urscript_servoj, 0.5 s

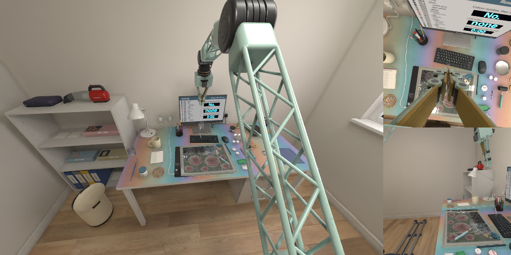R joints -1 42 67 -1 58 2, 1031 20 1197, 22 -1 -97, -1 -100 1, 1. Torso joints 156. Base. Camera 68 201 1605, 83 -9 -55, -10 -99 0
servoj([-0.0246, 0.7315, 1.1728, -0.0158, 1.0135, 0.0363])
rq_move(253)
set_torso([0.156])
set_base([0.000, 0.000, 0.0000])

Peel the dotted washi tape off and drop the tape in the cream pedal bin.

servoj([-0.0841, 0.6526, 1.2557, -0.0034, 1.2019, 0.0911])
rq_move(249)
set_base([0.000, 0.000, -0.0001])
